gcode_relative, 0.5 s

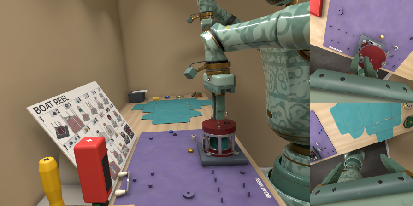R 391 -238 371, 0 0 -100, 0 -100 0, 110. L 392 313 164, 0 0 -100, 27 -96 0, 16. Base. Camera 446 907 358, 21 -95 -24, -98 -19 -10

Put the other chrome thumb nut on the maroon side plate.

T2 G91 G1 X-0.9 Y0.5 Z-17.2 A0.1 B-0.4 C0.0 S8.2
